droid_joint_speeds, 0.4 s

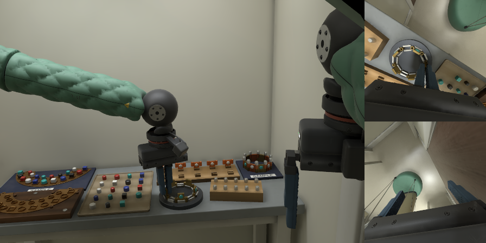R joints -26 26 15 141 33 -115 12, 354 -412 1018, 0 0 -100, 0 -100 0, 110. L joints 61 19 -99 89 -119 73 -68, 669 -75 858, 0 0 -100, -58 82 0, 6. Torso joints 944. Base. Camera -13 -324 1256, 92 26 -30, 26 -96 -6

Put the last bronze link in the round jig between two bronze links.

[0.00, 0.00, 0.00, 0.00, 0.00, 0.00, 0.00, 0.00, 0.00, -0.01, 0.00, -0.01, 0.00, 0.00, 0.00, 0.86, 0.000, 0.000, 0.000, 0.000]
